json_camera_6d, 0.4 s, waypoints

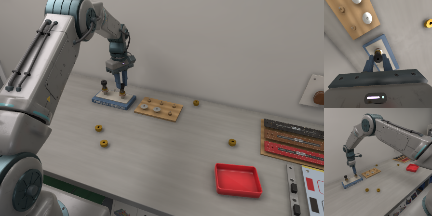R -177 -105 1020, -2 82 58, -67 42 -61, 24. Base. Camera 1435, 3 -81 -58
{"arm": {"position": [-0.177, -0.105, 1.020], "rotation": [0.741, 0.397, -0.542, -0.671, 0.418, -0.612], "gripper": 0.024}, "base": [0.000, 0.000, 0.000]}

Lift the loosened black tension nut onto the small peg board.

{"arm": {"position": [-0.176, -0.113, 1.015], "rotation": [0.738, 0.400, -0.543, -0.674, 0.417, -0.610], "gripper": 0.018}, "base": [0.000, 0.000, 0.001]}
